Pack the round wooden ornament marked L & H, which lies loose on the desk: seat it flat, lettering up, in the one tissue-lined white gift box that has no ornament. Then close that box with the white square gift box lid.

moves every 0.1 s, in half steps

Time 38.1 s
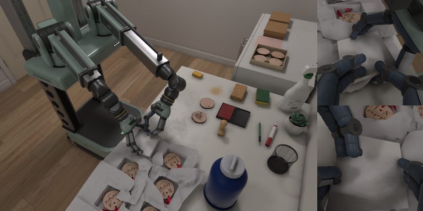C547 R474702387554576464462484409096t500442646i512553647m488557646e425648427 L481692396448570451432500573014t500516645i512485647m488486646e498645445

hold
Rt500522500i500484500m500477500 Lm500497502
Rt500509502i500496502m500490502 L501512502m500497502
Rt500495502i500509501m500506502
Rt500490500i500517499m500513500 Lm500496502
Rt500489499i500518498m500513499
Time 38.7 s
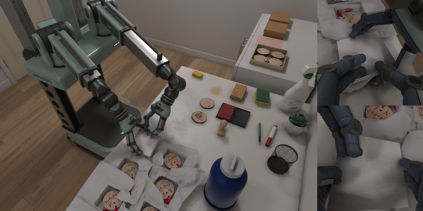C547 R474701387554576464462484409107t500437647i512560648m488563648e425648427 L481692396448570451432501573014t500516645i512485647m488486646e498645445

Rt500488498i500515498 Lm500496503
Rt500489497i500505499m500503499
Ri500499500 Lm500495503
Rt500498499m500499500
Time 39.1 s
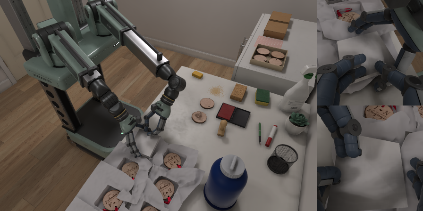C547 R474702387554576465462484409126t500425644i512572646m488571646e425648426 L481692396448570451432501573014t500516645i512485647m488486646e498645445

Rt500503501
Rt500504501
Rt500505502 L501516502m500494502
L501518502
Rt500504501 L501522502
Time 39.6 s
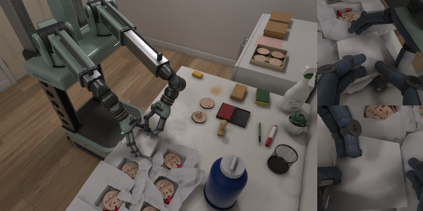C547 R474702387554576465462484409125t500428645i512570646m488570646e425648426 L481692396448570451432501573014t500516645i512485647m488486646e498645445

Rt500504501 L501522502m500494503
L501522502
Rt500502501
Lm500493504
hold
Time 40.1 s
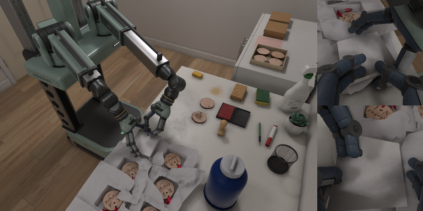C547 R474702387554576465462485409123t500430646i512570646m488570646e425648426 L481692396448570451432501573014t500516645i512485647m488486646e498646445

Rt500501500
Rt500500501 Lm500492504
Rt500500501
Rt500499500
L501520502
L501512502m500491504
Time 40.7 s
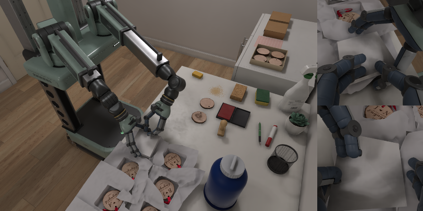C547 R474701387554576465462485409123t500430646i512570646m488570646e425648426 L481692396448570451432501573014t500516645i512485647m488486646e498645445

Rt500499499 L501504502
L500496500m500491504
L502484499
L508470500
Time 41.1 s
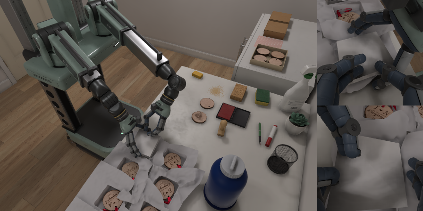C547 R474702387554576465463485409124t500429645i512570646m488570646e425648426 L481691396448571452432500573017t500516645i512485647m488480649e497644445

R500500500500500500500 L517454510
R502498499503500497500 L532440529m500504498
R501494498508500492500 L542438549m500507497
R501490496515500486500 L548448564
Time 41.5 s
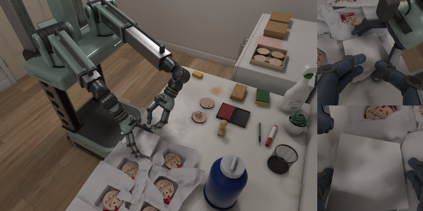C547 R475701387556576467462488408124t500429645i512570646m488570646e425648425 L485682400448571452432500573016t500516645i512485647m488482648e501637448

R500486494520500482500 L546464566
R502484493523500479500 L538480558m500502499
R504484493522500482500 L525490541
R503486495519500485500 L512496524
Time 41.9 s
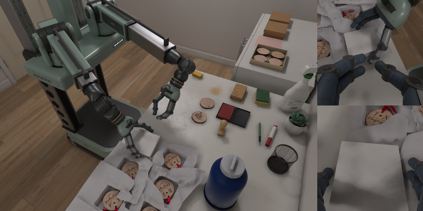C547 R475699386564573476462503408124t500429645i512570646m488570646e422648420 L491679409448571452432500573014t500516645i512485647m488485647e506634457

R501490496513500488500
hold
hold
L500498500
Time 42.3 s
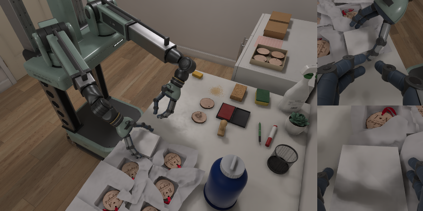C547 R475698385567571479462509408124t500429645i512570646m488570646e420648418 L492679410448571452432500573014t500516645i512485647m488485647e506634458

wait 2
Rt500510500i500490500m500490500
R501500502502500499500t500512500i500487500m500487500
Rt500511500i500488500m500488500
Rt500507500i500495500m500495500
